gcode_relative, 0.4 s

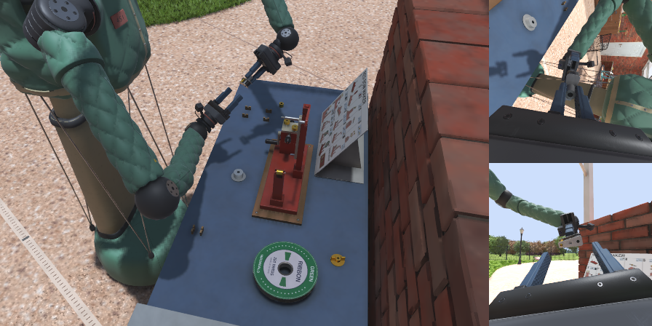R 487 103 262, 57 66 50, 66 -72 21, 78. L 539 163 307, -56 -66 -50, -50 -21 84, 17. Base. Camera 801 -1126 1131, -15 70 -70, 98 22 0

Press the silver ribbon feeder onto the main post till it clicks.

T1 G91 G1 X26.4 Y29.4 Z22.3
T2 G91 G1 X0.0 Y0.0 Z0.0 A0.0 B0.0 C0.0 S0.1
